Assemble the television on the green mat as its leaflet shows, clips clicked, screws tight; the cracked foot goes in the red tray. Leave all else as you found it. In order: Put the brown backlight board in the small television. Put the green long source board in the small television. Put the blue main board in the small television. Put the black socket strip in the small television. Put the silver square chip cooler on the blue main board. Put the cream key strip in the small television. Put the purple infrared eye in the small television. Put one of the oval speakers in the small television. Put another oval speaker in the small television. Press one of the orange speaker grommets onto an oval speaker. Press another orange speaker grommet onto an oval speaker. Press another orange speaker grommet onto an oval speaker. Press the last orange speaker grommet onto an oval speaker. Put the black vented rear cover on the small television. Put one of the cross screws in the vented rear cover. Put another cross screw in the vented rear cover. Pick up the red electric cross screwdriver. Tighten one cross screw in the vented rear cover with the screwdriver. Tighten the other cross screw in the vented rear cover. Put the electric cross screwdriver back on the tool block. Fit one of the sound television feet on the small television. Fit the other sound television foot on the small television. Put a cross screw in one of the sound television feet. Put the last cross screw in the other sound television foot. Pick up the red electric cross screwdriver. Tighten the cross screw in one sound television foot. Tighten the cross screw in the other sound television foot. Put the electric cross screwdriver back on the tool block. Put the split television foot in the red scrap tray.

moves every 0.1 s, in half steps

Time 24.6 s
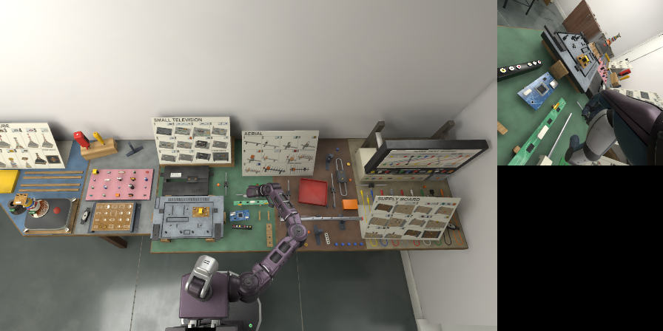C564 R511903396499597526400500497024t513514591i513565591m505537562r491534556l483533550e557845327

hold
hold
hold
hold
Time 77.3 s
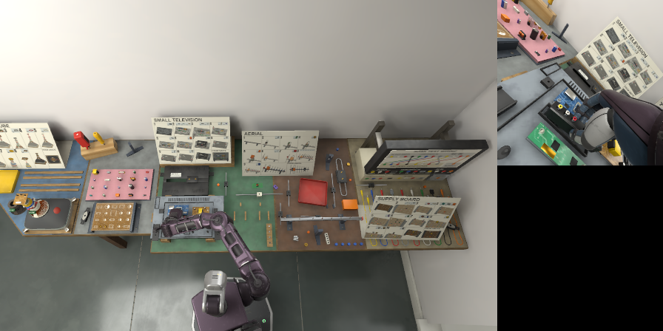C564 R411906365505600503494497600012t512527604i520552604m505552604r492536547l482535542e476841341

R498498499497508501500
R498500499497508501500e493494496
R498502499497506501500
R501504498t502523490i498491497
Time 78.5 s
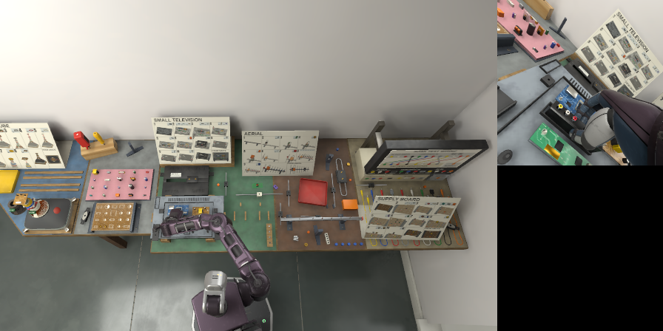C564 R411908365505600501499499600012t512527604i519552604m505552604r492536547l482535542e475844340

R501512498
R501516498500500500500
R501518498t503525489m499487494
R498500499
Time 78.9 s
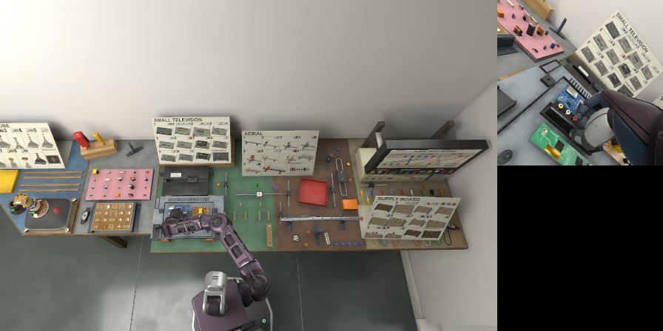C564 R411908365504600501499499600012t512527604i519552604m505552603r492536547l482535542e475844339

hold
hold
hold
R501502498
hold
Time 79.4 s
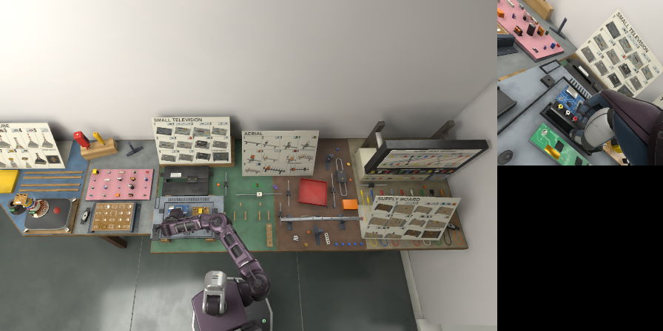C564 R411908365505600501499499600012t512527604i519552604m504552604r492536547l482535542e475844340

R501500498
R501494498i499488496
R501490498e501486503
R499486497e501480503
R499486497e495484502
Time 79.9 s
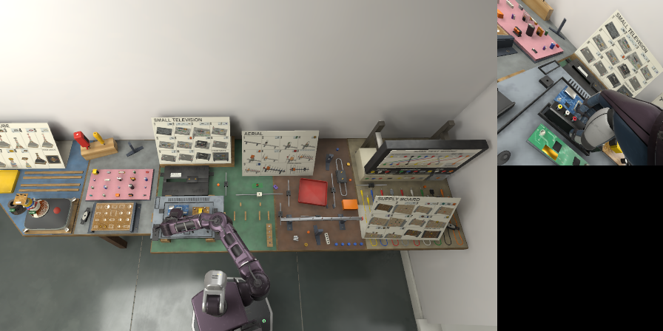C564 R411907365505600501499499600012t512527604i520552604m504552604r492536547l482535542e475842340

hold
Rt503524490i498489496m500488495
hold
hold
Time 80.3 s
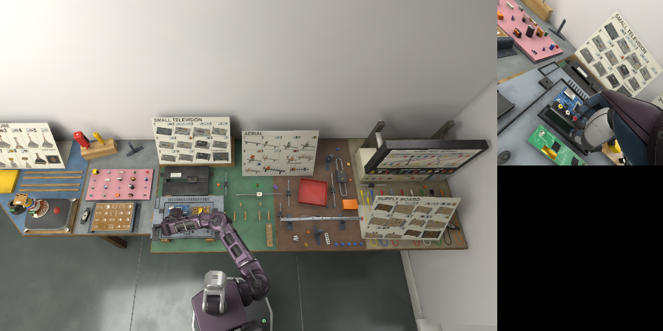C564 R411906365505600501499499600012t512527604i520552604m504552604r492536547l482535542e475841340

Rt503523490i498490496
Rt503522491
hold
hold
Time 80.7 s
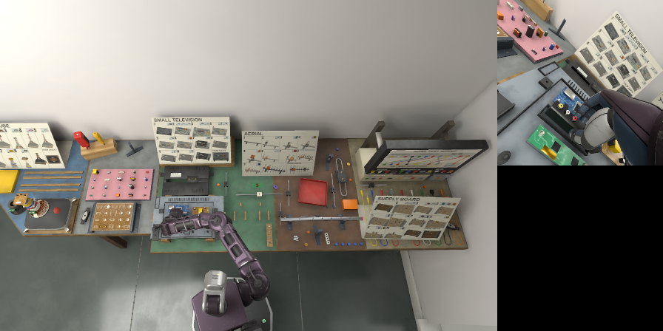C564 R411906365505600501499499600012t513527604i519552604m504552604r492536547l482535542e475841340

hold
R499498497500502500500
R499500497500504500500
R500502496
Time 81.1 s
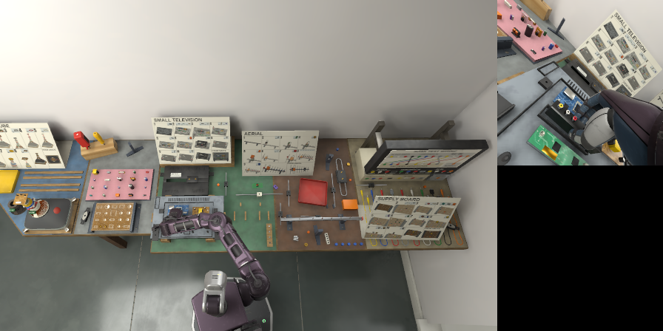C564 R411906365505600501501499600012t513527604i519552604m504552604r492536547l482535542e474841340

R499504497
R501504498
R501506498
R501506498t502523490
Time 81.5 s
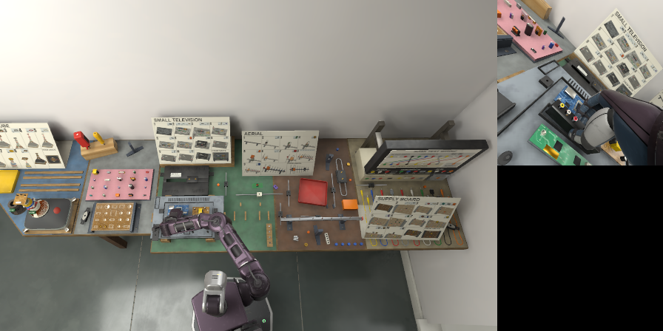C564 R411907365505600501501499600012t513527604i519552604m504552604r492536547l482535542e474842340

R501508498
R501510498
R501512498t502524489i499489496
R500514500
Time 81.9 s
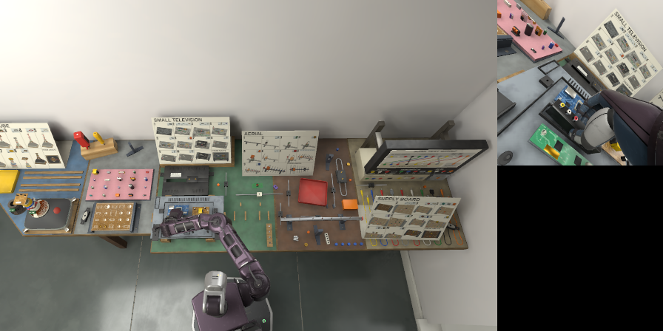C564 R411907365504600501501499600012t513527603i520552604m504552604r492536547l482535542e474842339

R500516500t502525489i498488496m500487494
R498500499500500500500t503526488i498488496
Rt503527488
R500502500
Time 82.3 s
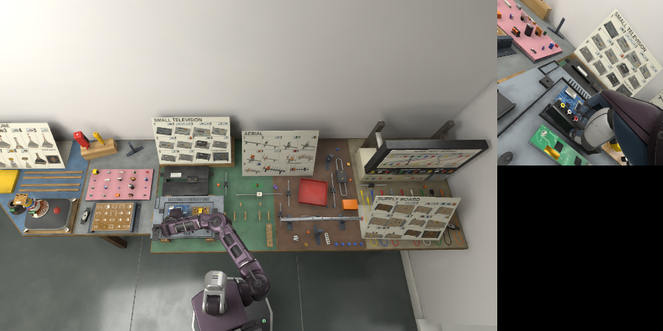C564 R411907365504600501501499600012t512527603i519552604m504552604r492536547l482535542e474842339

hold
hold
hold
R501500498501498498500
R501498498501494498500t502526489m501487494
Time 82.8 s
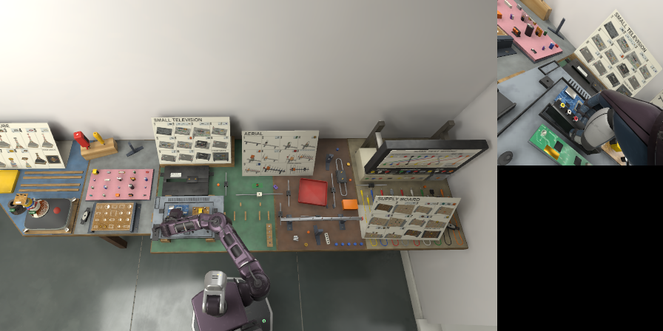C564 R411907365505600501500499600012t513527603i519552604m504552604r492536547l482535542e474842340

R501498498504492497500
R500500500504492497500
Rt502524490i499489496m500488494
Rt502523490i499490496
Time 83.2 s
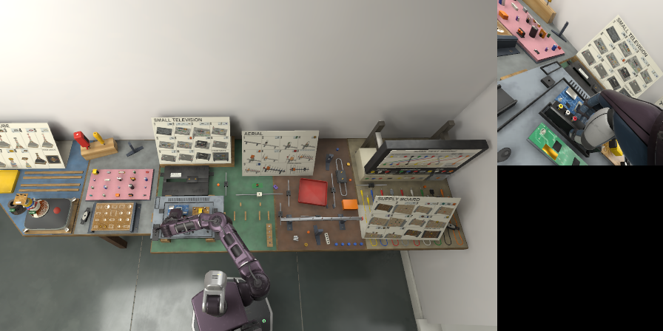C564 R411907365506600503496497600012t512527604i519552604m506552604r492536547l482535542e474842340

R499498497500498500500t502522491i499490497m499489495
Rt501521491i499491497
Rt501521492m499490495
Rt501520492
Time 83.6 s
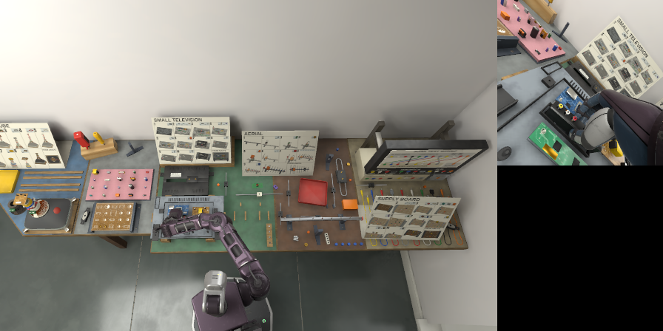C564 R411907365506600503495497600013t512527604i520552604m506552604r492536547l482535542e475842340

hold
hold
R499498497501502503500t502521492
R500498496499506506500t502522491m499489495
R500498496499508506500
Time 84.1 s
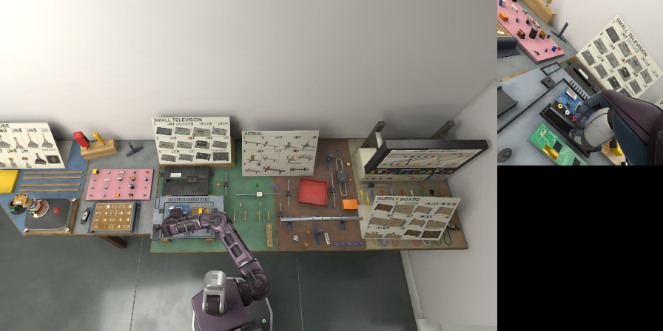C564 R411907365504600503496497600013t513527604i520552604m506552604r492536547l482535542e475842340

hold
hold
R499500497
R501502498
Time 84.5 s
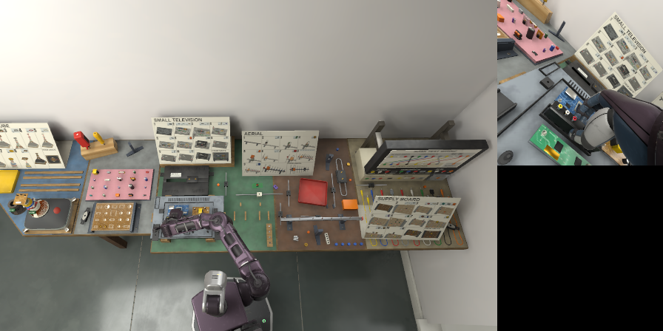C564 R411907365503600503499498600013t512527604i520552604m506552604r492536547l482535542e475842340

R501504498
R501504498
R499504497
R499504497
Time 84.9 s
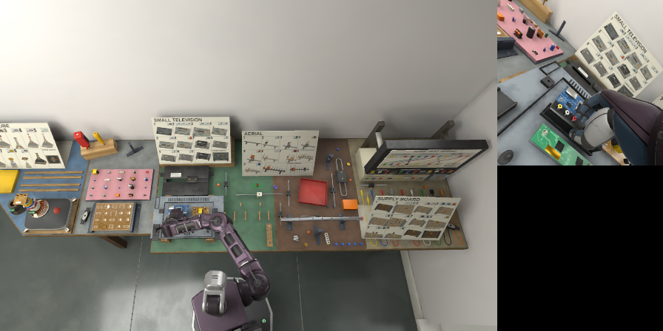C564 R411908365503600503499497600013t512527604i520552604m506552604r492536547l482535542e475843340

R499504497
R501506498e507514499
R501506498
R501504498
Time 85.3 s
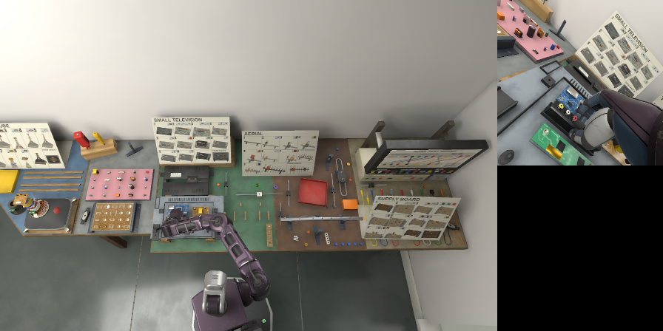C564 R411909365503600503499497600013t512527604i520552604m506552604r492536547l482535542e475844340

R499506497
R499508497
R499508497t503522491i498490497m499488495
R500510496
R500512496500500500500t503523490
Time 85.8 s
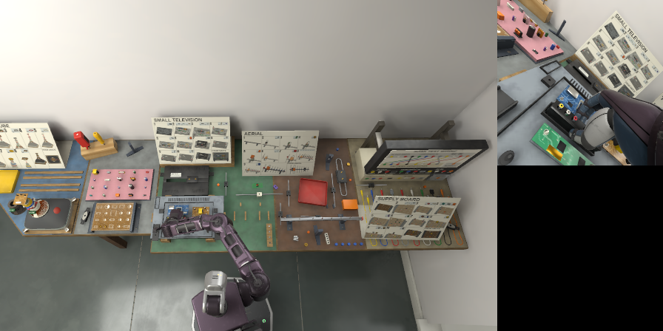C564 R411909365503600503499497600012t513527604i519552605m506552604r492536547l482535542e475845340

Ri499490496m498488494
R499514497
R499516497
R498500499500500500500t504525489i498488496m500486494
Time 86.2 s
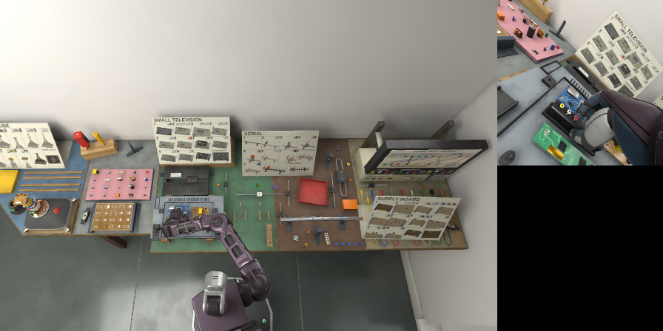C564 R411909365502600503499497600012t512528603i520553604m504553604r492536547l482535542e475845339

R501500498t505527487i498487495m500485493
Ri498486495
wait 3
R501500498
hold
hold
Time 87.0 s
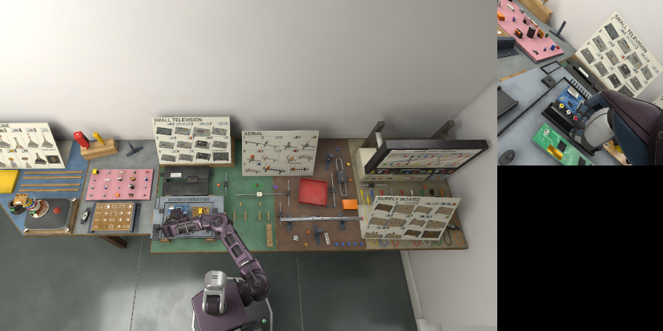C564 R411909365502600503499497600012t512528603i519553604m505553604r492536547l482535542e475845340

hold
hold
R501498498
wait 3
Rt503518493i499491497m500490496
Rt501504499i500498499m500497499
Rt500499500i500502500m500501500
Rt500497500i500504500m500503500
R499500497t500496500i500505500m500505500
Ri500503500
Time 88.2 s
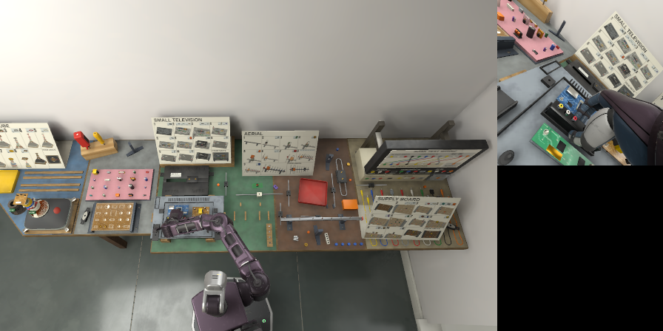C564 R411909365502600503499497600019t513524604i519556604m505556604r492536547l482535542e475845340

Rt500496500i500501500m500502500r500499501l500499501
Rt500496500m500501500r500498503l501498502
R499496497i501501501r500499505l500499503
R501486498t500498501m500501501l501498504e498484504
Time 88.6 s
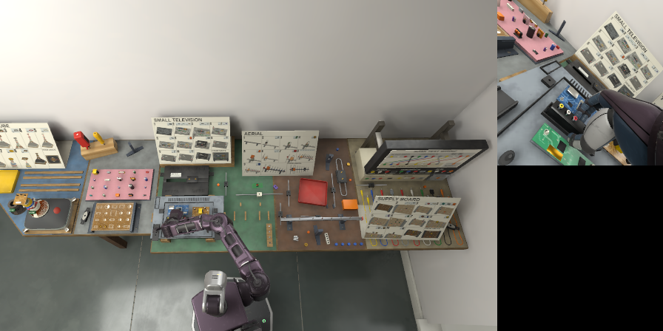C564 R411909365502600503499497600025t512520604i519558604m505558604r492534549l482534544e475845340

R501472498r500500502l500499505e499468506
R501450498i500501500r500500502e502446510
R505436498e505434512
R523438503499498497500r500500502l500500501e522434518
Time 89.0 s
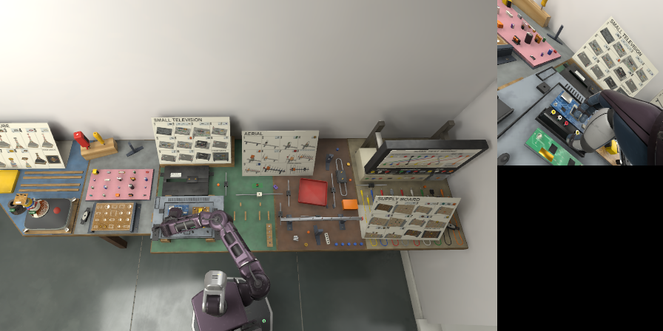C564 R411901365502600503499497600028t512519605i520559605m505559605r492534553l482533549e476836341

R541452508499494497500r500500502e535436523
R563474513500492496500
R584488517500490496500
R604500520501486494500e580446528
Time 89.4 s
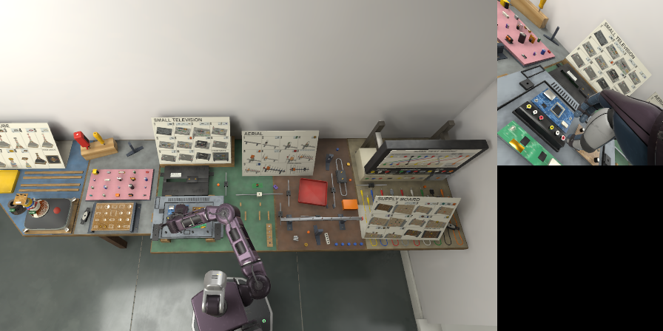C564 R422895367504600504494497600028t512519605i520560605m505559605r492534555l482533550e486827347

R619500526501484494500e591442525
R628500526500484491500r500499501e606454521
R628500524500484491500e615474517
R627502525500484491500e623486510
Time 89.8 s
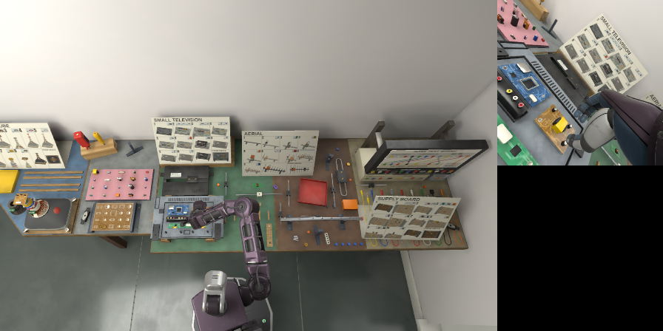C564 R446895372508600505483496598028t512519605i520560605m505559605r492534556l482533550e506818351

R627502525499484493500e628496501
R625500524499484493500e631500491
R625502524502484492500e636512481
R625502524502484492500e643534468
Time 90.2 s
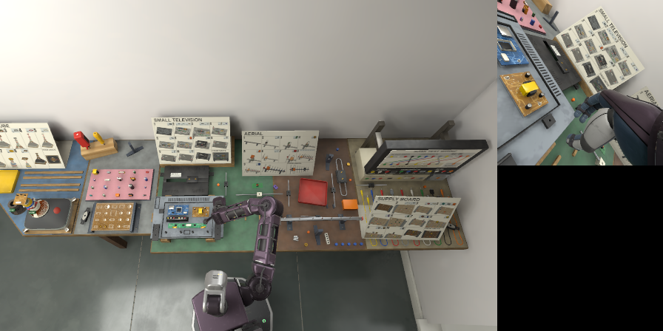C564 R468895377512599506473497596028t512519605i520560605m505559605r492533556l482533550e531818349

R627502525502484492500e643544455
R628502526502484492500e633540443
R628500526502484492500e623524433
R625502524499484493500e604522430
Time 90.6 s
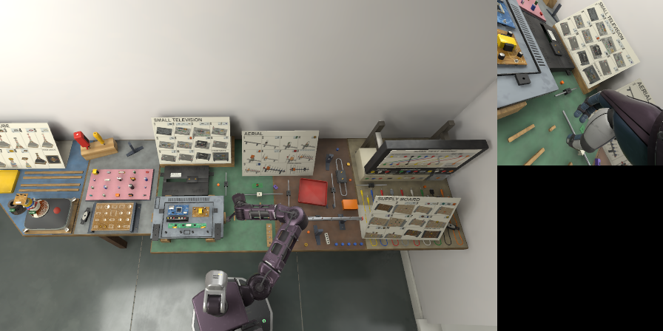C564 R496896383516598509461498592028t512519605i520560605m505559605r492533556l482533550e557825339

R625500524501484494500
R624500526502484492500
R622500525502484492500
R612502522501486494500
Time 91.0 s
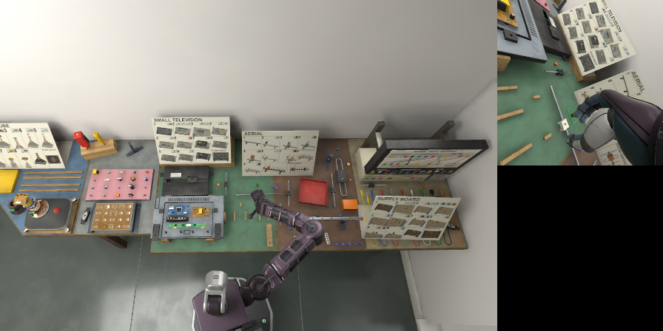C564 R520896388520597512451499587028t512519605i520560605m505559605r492533556l482533550e573827325

R594500519501488494500
R565500514
R538500509502496496500
R517500502501498498500
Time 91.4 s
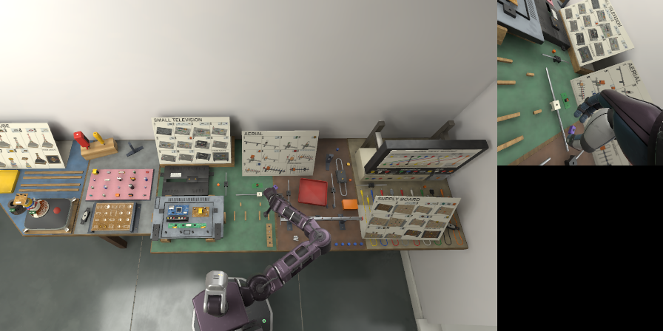C564 R535896391521597513447500585028t512519605i520560605m505559605r492533556l482533550e578829318

hold
R498498499
hold
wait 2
B500501499
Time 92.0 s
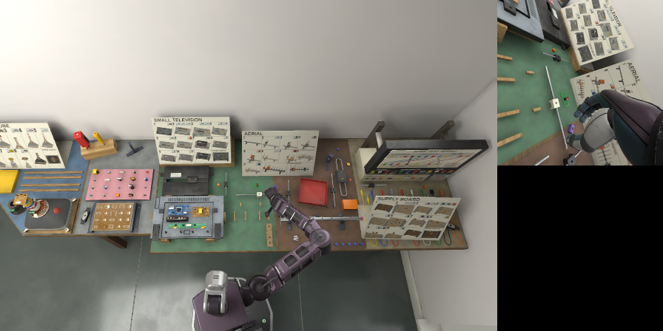C564 R536896391522597514446500584028t512519605i520560605m505559605r492533556l482533550e579829318

B502504492
B505510480
B508517466
B510523454
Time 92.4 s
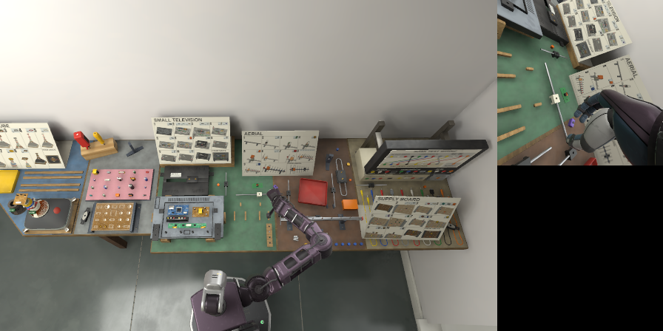C564 R540896388522597512451500587028t512519605i520560605m505559605r492533556l482533550e578829313

B513527444
B515531436
B517534429
B518536424
